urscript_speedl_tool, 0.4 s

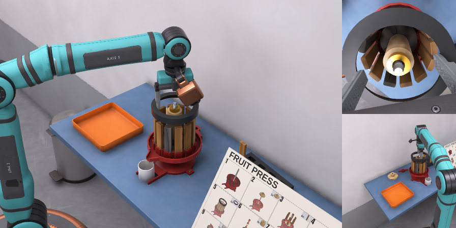R 12 908 1318, 0 100 0, 98 0 18, 101. Camera 1165, 0 59 81, 100 0 0

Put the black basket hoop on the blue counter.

speedl(in_tool([-0.180, -0.011, -0.112, 0.00, 0.00, 0.23]), a=5)
rq_move(14)
